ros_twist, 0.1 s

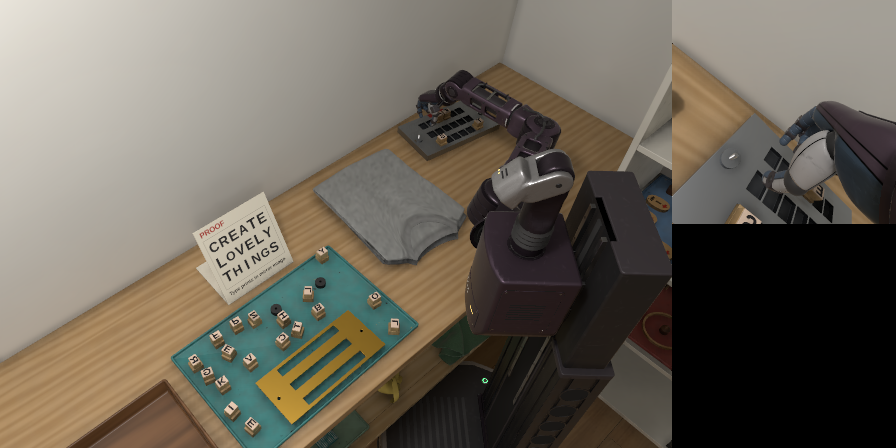R 149 -707 81, -3 -2 -100, 61 -79 0, 22, tips 12 16 104, 13 63 105, 5 37 62, -8 34 55, -18 33 49. Base. Camera 384 696 1246, 1 -65 -76, -100 -3 1

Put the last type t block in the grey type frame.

twist: {linear: {x: 0.184, y: 0.207, z: -0.003}, angular: {x: 0.01, y: -0.07, z: 0.30}}
gripper: {position: 0.022}
thumb: {thumb_x: 0.000, thumb_y: 0.000, thumb_z: 0.000}
index: {index_x: 0.000, index_y: 0.000, index_z: 0.000}
middle: {middle_x: 0.000, middle_y: 0.000, middle_z: 0.000}
ring: {ring_x: 0.000, ring_y: 0.000, ring_z: 0.000}
little: {little_x: 0.000, little_y: 0.000, little_z: 0.000}
cmd_vel: {linear: {x: 0.000, y: 0.000}, angular: {z: 0.00}}
